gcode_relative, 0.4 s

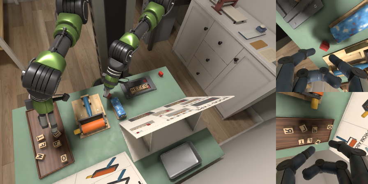R 458 -447 148, 45 -23 -86, 87 32 37, 8, tips 0 -24 145, 12 23 147, -12 -22 98. L 328 -179 74, -20 -13 -97, 80 -60 -9, 8, tips 0 24 146, 12 -23 147, -12 21 97. Base. Camera 726 -272 719, -44 30 -85, 40 91 12

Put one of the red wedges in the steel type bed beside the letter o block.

T2 G91 G1 X-0.8 Y-3.9 Z-10.2 A0.4 B0.5 C-1.6 S7.4
